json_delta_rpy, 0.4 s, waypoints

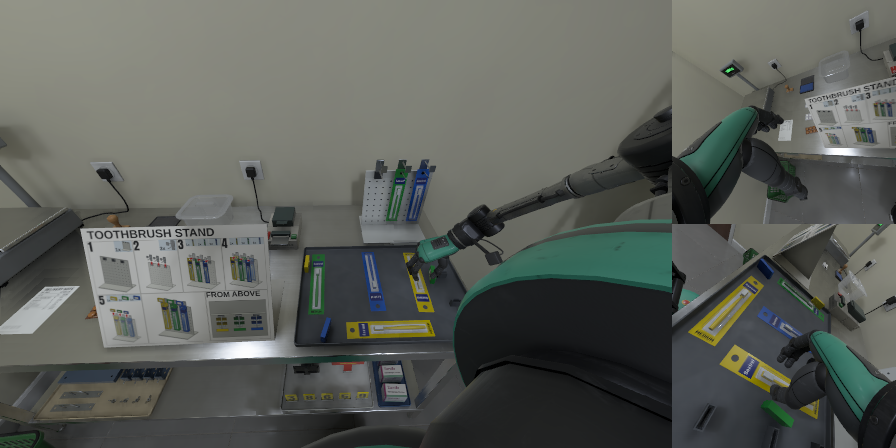R 303 -491 61, 0 0 -100, 54 84 0, 35, tips 15 22 124, 24 72 126, 6 71 126, -10 41 66, -21 39 60. L 459 292 485, 0 1 -100, -100 0 0, 96, tips 15 12 123, 21 -106 124, 4 -106 125, -13 -107 122, -28 -104 102. Base. Head -31 39. Camera 74 -45 602, 66 -41 -63, -52 -85 0

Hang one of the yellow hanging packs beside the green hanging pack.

{"right": {"position": {"x": 3.8, "y": 0.1, "z": -39.8}, "rotation": {"roll": 0.6, "pitch": 0.4, "yaw": 0.2}, "thumb": {"thumb_x": -0.5, "thumb_y": -0.2, "thumb_z": 0.0}, "index": {"index_x": 0.0, "index_y": 0.3, "index_z": -0.1}, "middle": {"middle_x": 0.0, "middle_y": -0.8, "middle_z": 0.0}, "little": {"little_x": 0.2, "little_y": -0.1, "little_z": 0.0}}, "left": {"position": {"x": 0.2, "y": -0.2, "z": -0.1}}}
